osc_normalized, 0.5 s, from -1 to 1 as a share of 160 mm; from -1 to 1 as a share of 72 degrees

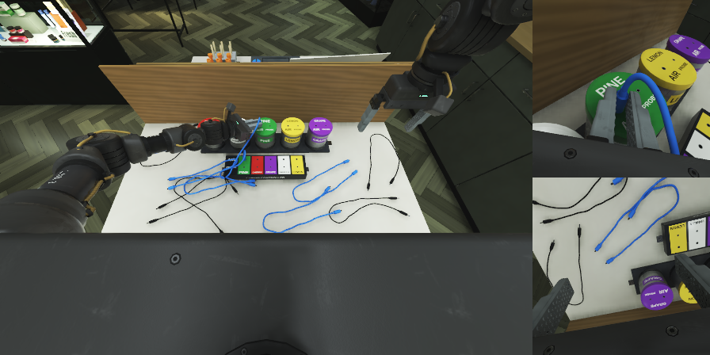R 428 -301 373, 0 0 -100, 0 100 0, 110. L 659 35 145, 54 -77 -33, -82 -58 0, 12. Base. Head 0 63. Camera 108 0 709, 46 0 -89, 0 -100 0

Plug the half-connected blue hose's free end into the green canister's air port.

[0.000, 0.000, 0.000, 0.000, 0.000, 0.000, -1.00, 0.007, -0.007, 0.062, -0.008, -0.007, 0.002, 0.99, 0.000, 0.000, 0.000, 0.000, 0.000]
